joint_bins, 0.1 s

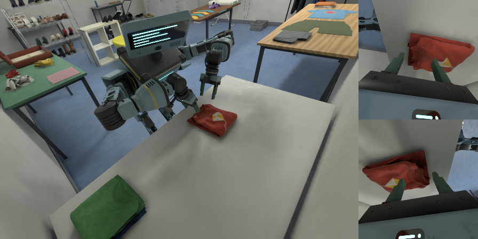R joints 139 39 -88 115 -74 74 -14, 464 -74 104, 5 36 -93, -100 1 -5, 71. L joints 145 39 -95 116 -71 68 -15, 463 71 103, 5 -37 -93, 100 0 6, 71. Torso joints 263. Base. Camera 934 -587 669, -55 49 -67, 73 67 -12

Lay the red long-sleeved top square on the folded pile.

127 128 127 129 127 127 128 157 126 129 128 130 126 125 129 157 128 128 128 128
